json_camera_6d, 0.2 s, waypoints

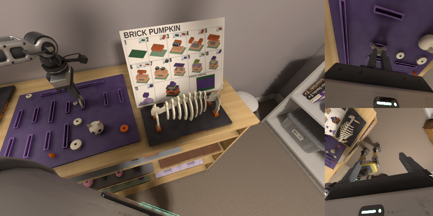R 319 -124 33, 0 60 80, 96 23 -17, 110. L -347 -56 578, 0 60 80, 32 76 -57, 13. Base. Head 17 53. Camera 505, 0 -60 -80
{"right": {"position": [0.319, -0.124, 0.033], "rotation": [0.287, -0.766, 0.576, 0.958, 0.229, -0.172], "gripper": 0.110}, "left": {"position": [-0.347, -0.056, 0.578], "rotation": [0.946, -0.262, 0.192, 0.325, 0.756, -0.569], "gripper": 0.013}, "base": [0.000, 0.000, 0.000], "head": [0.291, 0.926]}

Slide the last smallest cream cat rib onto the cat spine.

{"right": {"position": [0.319, -0.124, 0.033], "rotation": [0.286, -0.766, 0.576, 0.958, 0.229, -0.172], "gripper": 0.110}, "left": {"position": [-0.346, -0.067, 0.564], "rotation": [0.946, -0.262, 0.192, 0.325, 0.755, -0.569], "gripper": 0.000}, "base": [0.000, 0.000, 0.000], "head": [0.290, 0.926]}
